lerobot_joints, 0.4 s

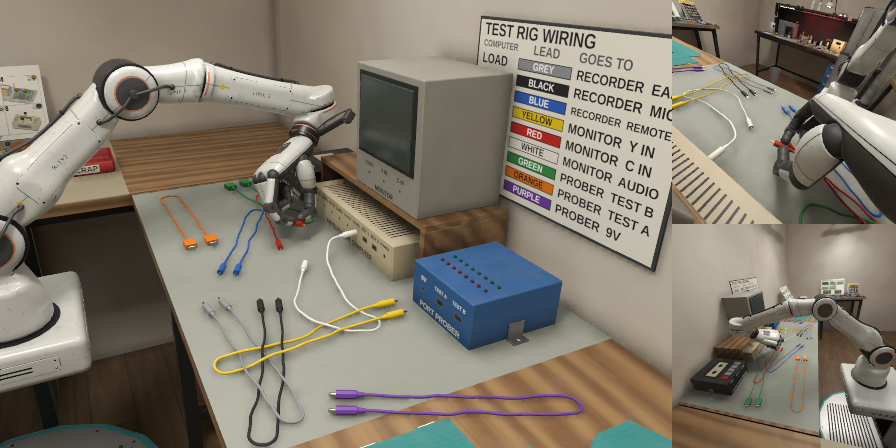R joints -7 43 63 -93 154 111, 611 -76 37, 0 -42 -91, -96 -25 12, 0, tips 25 53 154, 27 78 156, 9 62 90, -14 58 80, -31 59 73. Torso joints 355. Base. Camera 223 -1093 519, 39 83 -40, 90 -43 0
{"j1.pos": -7.1, "j2.pos": 43.2, "j3.pos": 62.8, "j4.pos": -92.8, "j5.pos": 154.4, "j6.pos": 111.2, "grip.pos": 0, "thumb_x.pos": 24.8, "thumb_y.pos": 53.1, "thumb_z.pos": 154.0, "index_x.pos": 26.7, "index_y.pos": 78.3, "index_z.pos": 156.2, "middle_x.pos": 8.9, "middle_y.pos": 62.1, "middle_z.pos": 89.8, "ring_x.pos": -14.2, "ring_y.pos": 58.5, "ring_z.pos": 80.3, "little_x.pos": -30.8, "little_y.pos": 59.2, "little_z.pos": 72.7, "t1.pos": 355.0, "forward.pos": 0.0, "left.pos": 0.0, "turn_left.pos": 0.0}

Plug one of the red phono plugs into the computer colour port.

{"j1.pos": -7.0, "j2.pos": 43.1, "j3.pos": 62.4, "j4.pos": -94.4, "j5.pos": 155.8, "j6.pos": 109.7, "grip.pos": 0, "thumb_x.pos": 26.1, "thumb_y.pos": 62.5, "thumb_z.pos": 149.7, "index_x.pos": 27.7, "index_y.pos": 68.3, "index_z.pos": 151.1, "middle_x.pos": 8.9, "middle_y.pos": 64.1, "middle_z.pos": 88.8, "ring_x.pos": -14.8, "ring_y.pos": 60.4, "ring_z.pos": 79.3, "little_x.pos": -30.3, "little_y.pos": 59.4, "little_z.pos": 71.6, "t1.pos": 355.0, "forward.pos": 0.0, "left.pos": 0.0, "turn_left.pos": 0.0}
